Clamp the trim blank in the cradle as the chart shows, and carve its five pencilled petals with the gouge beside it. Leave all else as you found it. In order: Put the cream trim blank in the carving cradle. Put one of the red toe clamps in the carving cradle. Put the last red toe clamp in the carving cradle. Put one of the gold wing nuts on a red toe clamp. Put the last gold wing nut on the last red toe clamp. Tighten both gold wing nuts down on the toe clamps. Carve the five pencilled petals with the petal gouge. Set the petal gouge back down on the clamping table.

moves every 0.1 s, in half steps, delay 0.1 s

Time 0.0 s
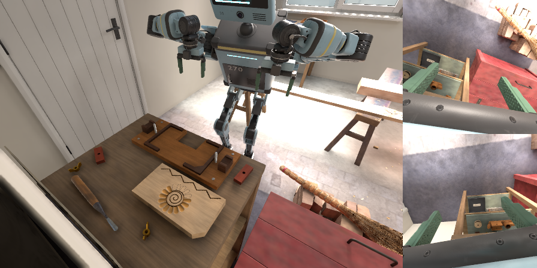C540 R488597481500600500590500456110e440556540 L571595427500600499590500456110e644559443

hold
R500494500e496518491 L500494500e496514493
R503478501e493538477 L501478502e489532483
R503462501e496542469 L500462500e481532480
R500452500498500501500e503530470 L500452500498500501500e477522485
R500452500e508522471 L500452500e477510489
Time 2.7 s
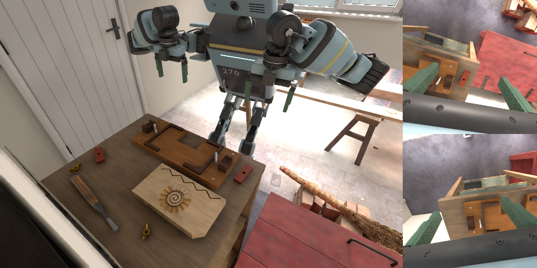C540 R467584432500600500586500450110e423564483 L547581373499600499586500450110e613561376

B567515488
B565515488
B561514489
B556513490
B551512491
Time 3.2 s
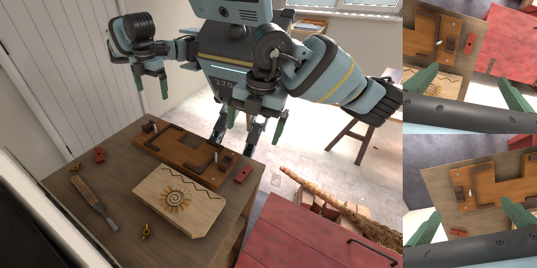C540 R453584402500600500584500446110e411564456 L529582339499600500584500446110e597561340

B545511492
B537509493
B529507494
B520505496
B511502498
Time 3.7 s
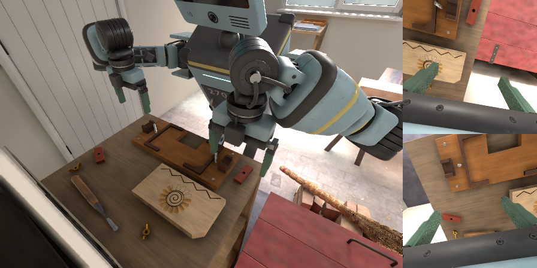C540 R443584384500600500583500444110e404563441 L518582320500600500583500444110e587561321

hold
hold
hold
hold
hold
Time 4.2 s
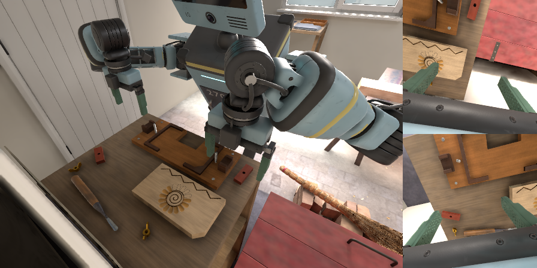C540 R443584384500600500583500444110e404563441 L518581319499600499583500443110e587561321

hold
hold
R501506488500506500493e501488497 L498508501500508500492e505494502
R505514473500514500478e505478493 L498520501500518500469e513490503
R507524452500524500500e514472480 L497542504500534500500e519496502
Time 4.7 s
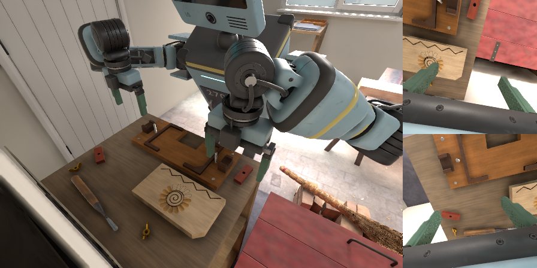C540 R443585382500600500581500441096e404561440 L517583319499600499580500440099e588560321

R508536431502532499483e522470467 L496566504498546501466e523502502
R509550415502536499500e531472454 L494590505499556503500e520524499
R510556406500538500484e536488442 L492600506499562503485e513542494
R510558403500538500500e541510433 L493594508501560502500e506548495
R512560403499536498492e546522431 L493576508501554502500e505538497
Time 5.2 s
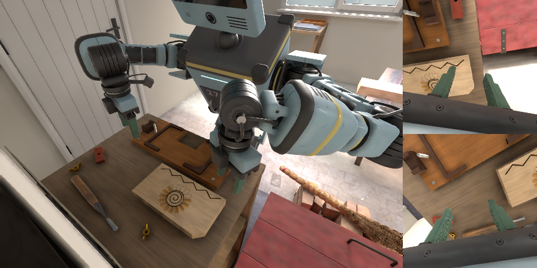C540 R446596361501600502559501419058e413557427 L516604320498600499544500410050e591567320

R512560403497536499500 L496552504499540503500
R511558405498538501500 L497528504498526501500
R511552414500536500500 L498510501
R510542426499532498500
R507528447499526498500 L500500500
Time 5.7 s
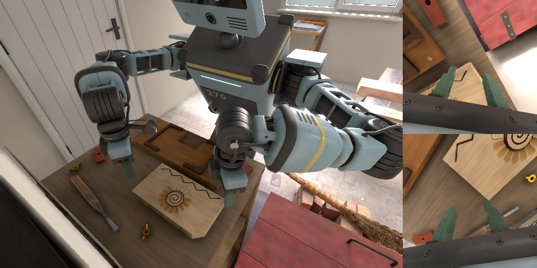C540 R449611337502600502529501404051e428564409 L515613321497600499519499402050e592571320

R505516469498518501500
R502508486498508501500
hold
hold
hold
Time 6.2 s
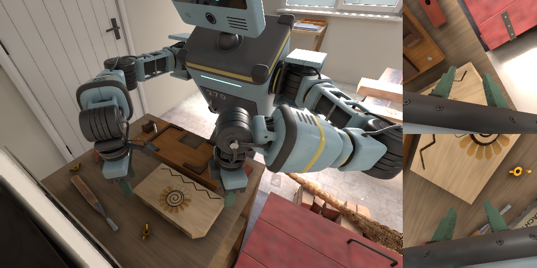C540 R449614331503600501518500402051e432565406 L515613321497600499519500402050e592571320

R502506499 L500508500
R504514498 L498516501
R504524500 L496526500
R507532501 L495534498
R507534501 L493534499
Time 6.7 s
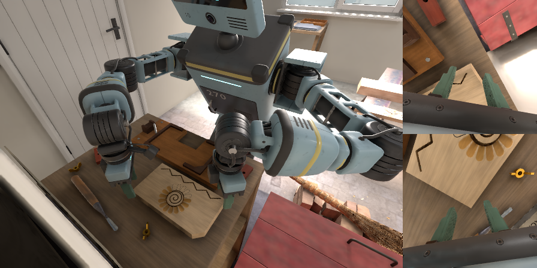C540 R450619331503600501518500402051e432568406 L514618321498600499519499402050e591573320

R509528500 L491530500
R507518501 L493520499
R505512502 L495512498
hold
R500502500
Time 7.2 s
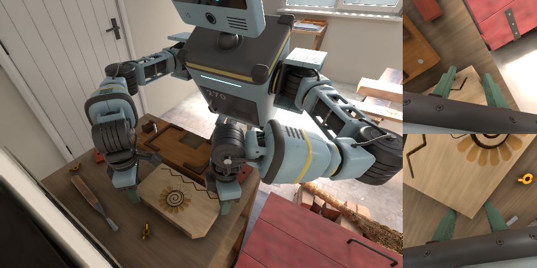C540 R452623331503600501518500402051e432570406 L512623321498600499519500402050e590576320

hold
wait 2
R505500497 L495500503
R512500496 L488500504
R514500497 L486500503
R519500497 L482500504501502502500
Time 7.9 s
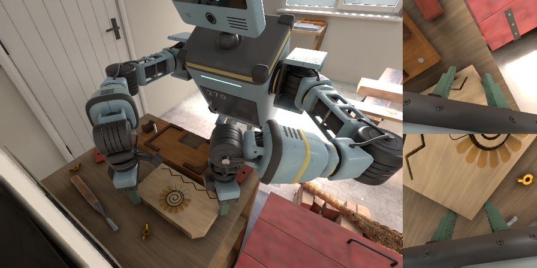C540 R452623331502600501518501402052e433570405 L512623321499600499520499402051e589576320

R521500497 L482500504
R522498494 L483500506
R523496493 L483498506
R524494495 L481494507
R524488499 L481486512
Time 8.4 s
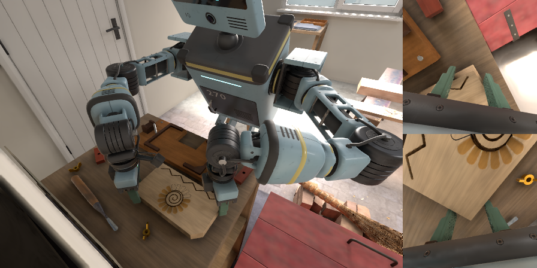C540 R452623331500600502519502402052e433570405 L511623320500600499521499402053e587576320

R524480504 L482478518
R524472513 L483472529
R526468521 L482466536
R526462530 L482462545
R525462541498504492500 L482460554
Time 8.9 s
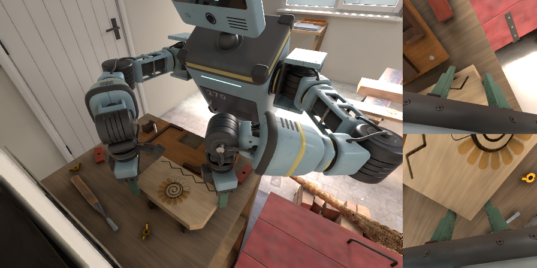C540 R452617337500600502519502402053e428566409 L511617326500600499521498402053e586573320

R525464550 L483464564
R524468557 L483468571
R525476564 L485474579
R525482568 L485482583
R523488573 L483488588
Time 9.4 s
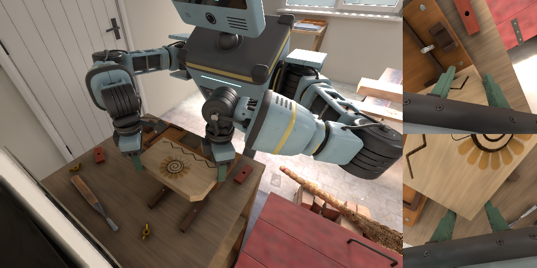C540 R452611354500600502519502402053e416563421 L511610343500600498521498402053e582570320

R522492576 L483492593
R521494579 L486494594
R521496579 L485496592
R521500574 L485500588
R520504568 L484504581
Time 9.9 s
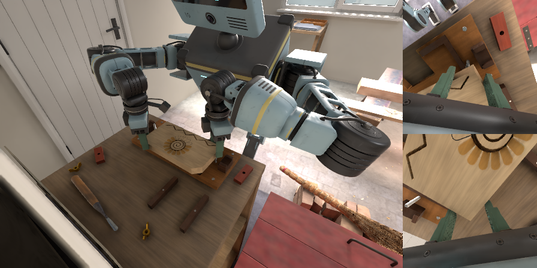C540 R452610375500600502519502402053e406563436 L511610364500600498521498402053e572569321

R519510557 L485512570
R518516547 L484518559
R518522531 L485522543
R518526518 L486524529
R519526506 L485524519
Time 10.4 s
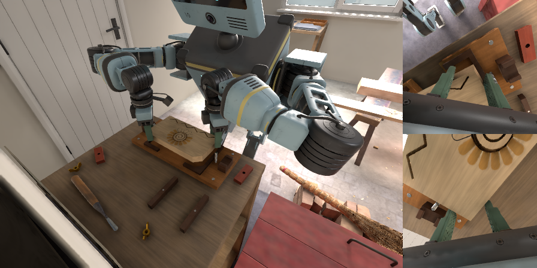C540 R452616387500600502519502402053e402567445 L511616376500600498521498402053e563571322

R518522500 L486522512
R518514496 L485514510
R517508494 L486508507
hold
R518500496
